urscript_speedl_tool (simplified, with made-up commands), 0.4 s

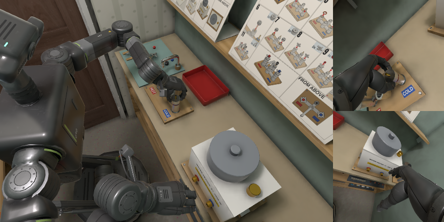R -4 598 113, 0 100 0, 99 0 17, 96, tips 15 -12 123, 21 106 124, 4 106 125, -13 107 122, -28 104 102. L 29 724 572, 0 100 0, -95 0 -32, 37, tips 14 -20 124, 24 -72 126, 6 -73 125, -10 -43 56, -22 -42 51. Base. Camera 834, -2 82 57, 100 2 0

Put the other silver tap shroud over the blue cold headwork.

right: speedl(in_tool([0.000, 0.000, 0.000, 0.00, 0.00, 0.00]), a=5)
right: rq_move(0)
right: set_thumb([0.000, 0.000, 0.000])
right: set_index([0.000, 0.000, 0.000])
right: set_middle([0.000, 0.000, 0.000])
right: set_ring([0.000, 0.000, 0.000])
right: set_little([0.000, 0.000, 0.000])
left: speedl(in_tool([0.000, -0.002, 0.019, 0.01, 0.01, 0.02]), a=5)
left: rq_move(151)
left: set_thumb([-0.004, 0.033, 0.005])
left: set_index([0.002, -0.018, 0.003])
left: set_middle([0.000, -0.018, 0.005])
left: set_ring([0.000, 0.000, 0.000])
left: set_little([0.000, 0.000, 0.000])
set_base([0.000, 0.000, 0.000])
